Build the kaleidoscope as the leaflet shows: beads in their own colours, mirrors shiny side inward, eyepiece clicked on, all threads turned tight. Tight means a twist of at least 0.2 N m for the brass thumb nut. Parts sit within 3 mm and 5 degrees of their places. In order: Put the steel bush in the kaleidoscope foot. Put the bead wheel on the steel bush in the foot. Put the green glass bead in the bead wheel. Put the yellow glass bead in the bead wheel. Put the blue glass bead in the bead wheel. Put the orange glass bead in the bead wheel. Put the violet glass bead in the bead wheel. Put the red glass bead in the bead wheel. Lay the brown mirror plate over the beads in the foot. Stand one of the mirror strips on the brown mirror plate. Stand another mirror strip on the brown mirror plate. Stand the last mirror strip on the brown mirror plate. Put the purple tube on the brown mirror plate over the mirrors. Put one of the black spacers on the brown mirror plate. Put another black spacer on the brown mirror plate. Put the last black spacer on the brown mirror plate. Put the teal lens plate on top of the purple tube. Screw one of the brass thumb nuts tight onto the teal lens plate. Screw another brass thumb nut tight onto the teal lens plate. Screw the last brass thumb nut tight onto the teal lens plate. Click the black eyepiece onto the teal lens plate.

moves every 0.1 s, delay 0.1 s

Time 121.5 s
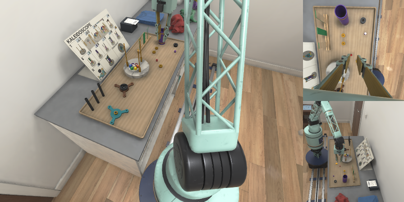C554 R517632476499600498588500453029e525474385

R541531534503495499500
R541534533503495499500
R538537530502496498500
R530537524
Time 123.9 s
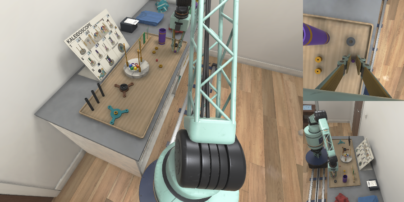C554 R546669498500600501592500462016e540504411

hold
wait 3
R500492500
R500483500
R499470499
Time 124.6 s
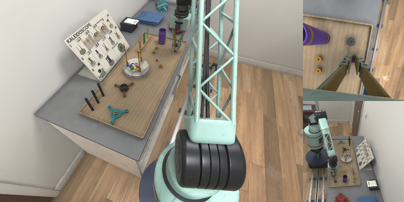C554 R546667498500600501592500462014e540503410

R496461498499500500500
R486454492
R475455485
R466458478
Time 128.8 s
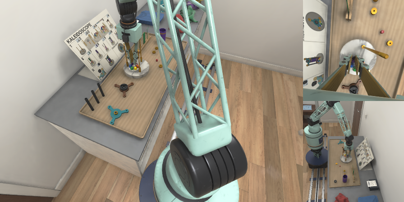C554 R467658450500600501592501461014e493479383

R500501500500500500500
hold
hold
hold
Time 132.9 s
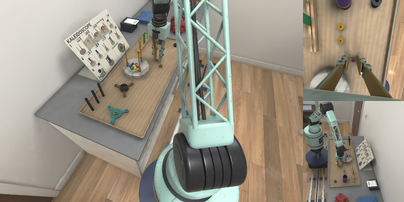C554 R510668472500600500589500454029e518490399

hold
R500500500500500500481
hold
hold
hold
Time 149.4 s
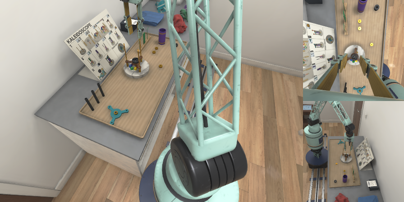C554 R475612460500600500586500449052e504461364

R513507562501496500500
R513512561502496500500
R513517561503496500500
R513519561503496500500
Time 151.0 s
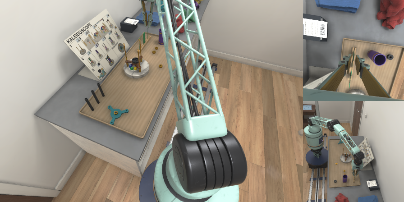C554 R491641537500600499593500462018e509531424

hold
hold
R501506500
R501512499500501500500
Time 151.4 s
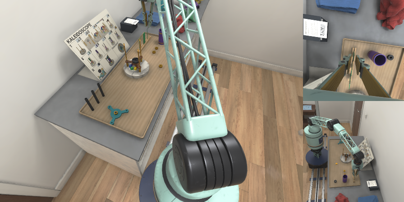C554 R491642537500600500593500462018e509529424

R501514499
R500511499
R500506500
R500503501
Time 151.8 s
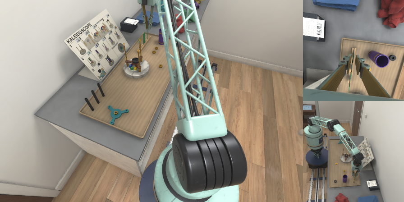C554 R492647537500600500592500462018e509531424

hold
R500500500500500500482
hold
hold
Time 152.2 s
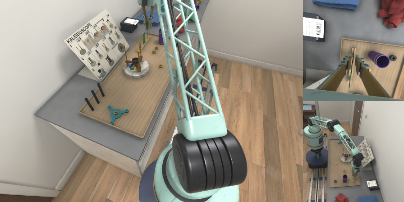C554 R492647537500600500592500462011e509531424

hold
hold
hold
R500493500
R500483500
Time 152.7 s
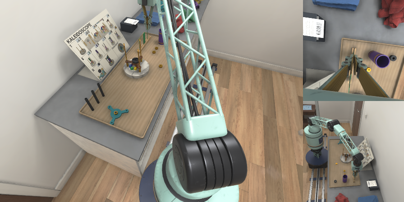C554 R492647537500600500592500462002e509531424

R500467500
R500456499
R499451497499499500500
R498453493499496500500
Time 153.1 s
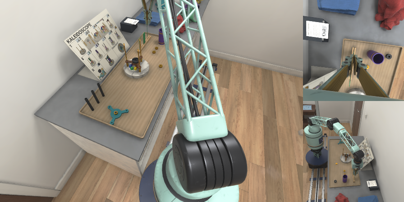C554 R492634537500600501592501462002e510526422

R495458480499489499500
R492459466499482499500
R490463457499478500500
R489468453499476500500
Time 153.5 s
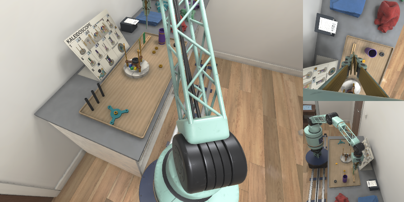C554 R489615529500600501597500477002e509510413

R488473449498474500500
R487475446498473499500
R487477445497472499500
R486479445497472499500
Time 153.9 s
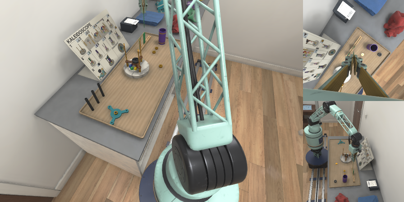C554 R484603507500600503599500515002e508485394

R486482445497473499500
R487485443497474500500
R487489442497474500500
R486492442497475500500
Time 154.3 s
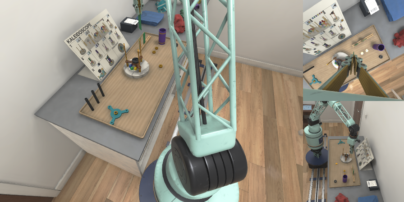C554 R479595483500600503584498554002e507468374

R485497442497477499500
R486504442497480499500
R487516447497485500500
R489528455497491500500
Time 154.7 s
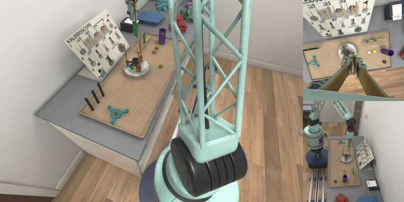C554 R473594458501600503561498579002e506456356

R493539472
R497544488
R499545498
R500542500
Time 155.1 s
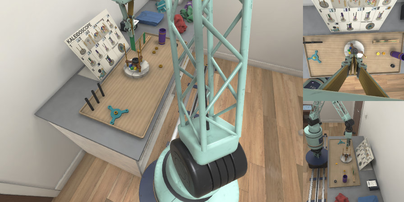C554 R469609444501600501554499584002e503456354

R500532500
R500521500
R500510499
R500504500
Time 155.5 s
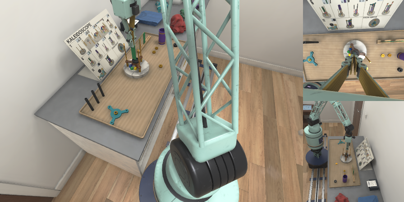C554 R469623445501600499554500584002e500461362

R500501500
hold
hold
hold
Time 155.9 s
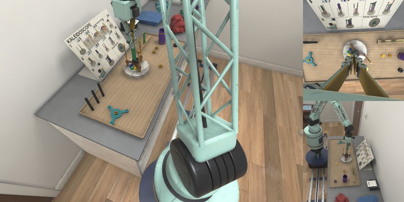C554 R469625444500600500554500584002e500461362

R500501501
R500503501
R500504501
R500503500
R500503499
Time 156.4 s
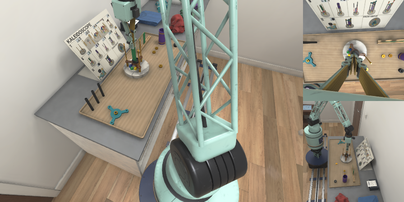C554 R470626445500600500554500584002e500462363

R500503499
R499504499
R499505499
R500506500
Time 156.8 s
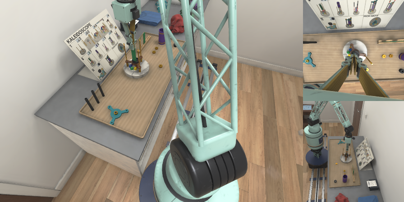C554 R469628444500600500555500584002e500462363

R500505500
R500503500
hold
hold
R500501500500500500510
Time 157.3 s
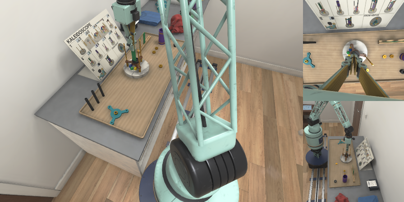C554 R469629444500600500554500584002e499463364

R500501500500500500505
hold
hold
hold
hold
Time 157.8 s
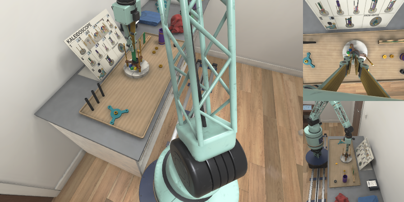C554 R469629444500600500554500584011e499463365

hold
hold
R500493500
R500484500
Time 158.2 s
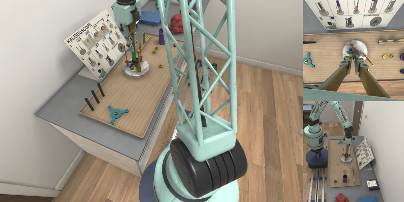C554 R469629444500600500554500584011e499463365

R501474503500502500500
R502471509500505500507
R505476524500515500500
R507485540500525500500
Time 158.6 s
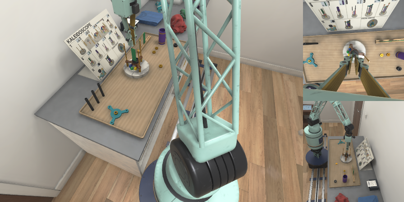C554 R470620446500600501557499582012e501460360

R510495552499531500500
R511501557500535500500
R512506559500535500500
R511510559501534500500
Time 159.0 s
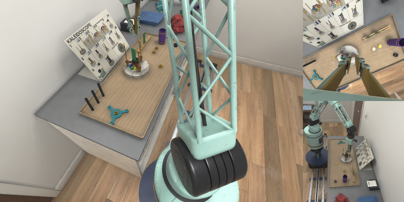C554 R473615466500600499587500550018e503467372

R511514560502533500500
R511516558502532500500
R512518557503530500500
R512522557503527500500
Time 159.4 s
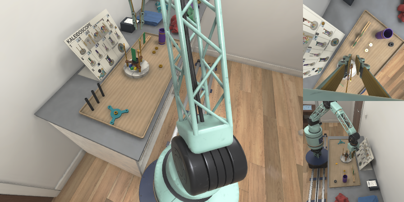C554 R478620491500600498600500502018e504483390

R510525555503523500500
R510529552503519499500
R508531542503512500500
R505531531503505500500
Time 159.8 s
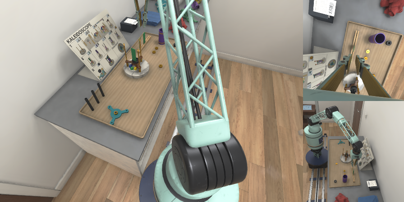C554 R483630514500600498595499468018e505503408

R504525517
R502518506
R501510501
R500505501
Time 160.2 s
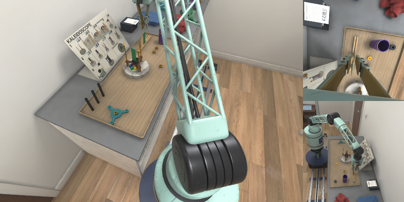C554 R484640522500600498593499463018e505514415

hold
hold
hold
hold
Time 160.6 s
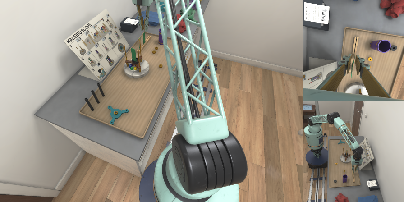C554 R484641523500600500593500463018e505514415

R501505497500501500500
R502510494500502500500
R502513496
R501511499
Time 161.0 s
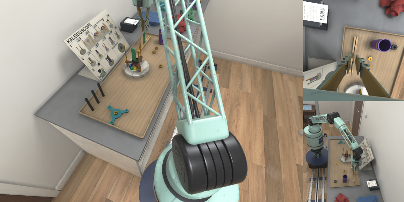C554 R485644521500600500593500462018e505513414

R500508500
R500504500
R500501500
R500501500500500500482
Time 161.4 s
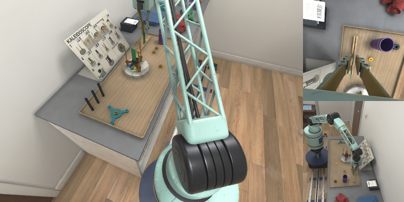C554 R485647521500600500592500462018e505514415

R500500500
hold
hold
hold
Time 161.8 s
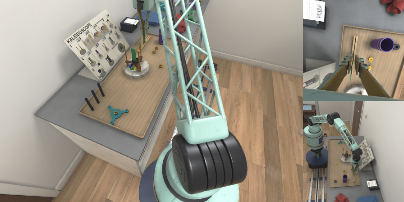C554 R485647521500600500592500462006e505514415

hold
hold
hold
R500492500
R500482500
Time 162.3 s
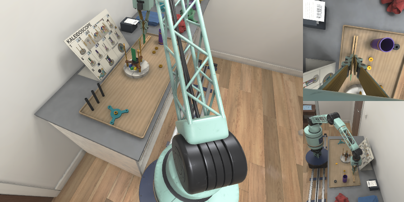C554 R485647521500600500592500462002e505514415

R500466499
R500457499
R500457499
R500465498
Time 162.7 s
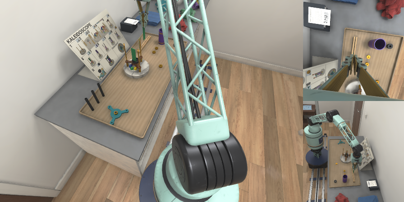C554 R485632521500600501592500462002e506508412

R498470487499498500500
R497469475499495500500
R495466462500493500500
R494466453499493500500
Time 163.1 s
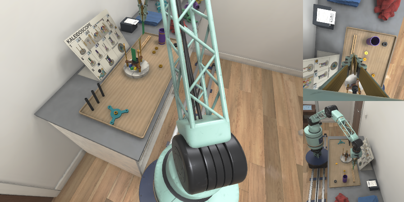C554 R484618513500600502594501466002e507498404

R493465448498492500500
R493467447497492499500
R493470446497492499500
R493472445497492499500
